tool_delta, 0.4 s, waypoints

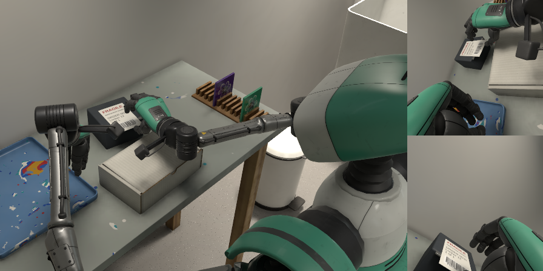R -121 765 979, -43 71 56, -43 -71 57, 37, tips 15 21 124, 21 73 126, 4 73 125, -12 73 122, -27 75 109. L -214 730 751, -6 100 -8, 1 -8 -100, 7, tips 15 -36 125, 21 -57 126, 4 -58 125, -13 -58 122, -28 -60 109. Base. Camera 1732, 5 63 77, 100 -8 0

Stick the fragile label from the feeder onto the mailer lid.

R499496547500500500501t500500500i500500500m500500501r500500500l500500500 L500500500500500500499t500500500i500500500m500500499r500500500l500500500 B500500500
